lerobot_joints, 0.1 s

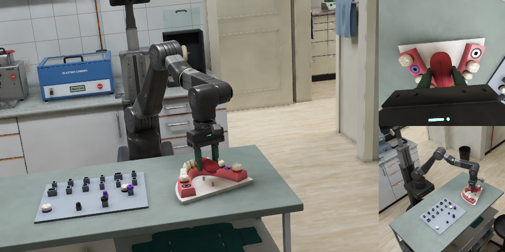R joints -24 51 44 0 85 1, 690 207 958, -1 0 -100, 38 -92 0, 47. Torso joints 377. Base. Camera 2191 45 1567, -95 7 -30, 10 99 -8
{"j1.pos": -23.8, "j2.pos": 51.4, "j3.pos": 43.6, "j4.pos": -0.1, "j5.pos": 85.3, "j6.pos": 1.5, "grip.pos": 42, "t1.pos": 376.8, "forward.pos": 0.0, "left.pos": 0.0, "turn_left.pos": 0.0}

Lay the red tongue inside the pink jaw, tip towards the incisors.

{"j1.pos": -23.7, "j2.pos": 52.0, "j3.pos": 45.8, "j4.pos": 0.1, "j5.pos": 82.1, "j6.pos": 1.7, "grip.pos": 34, "t1.pos": 376.9, "forward.pos": 0.2, "left.pos": 0.0, "turn_left.pos": 0.0}
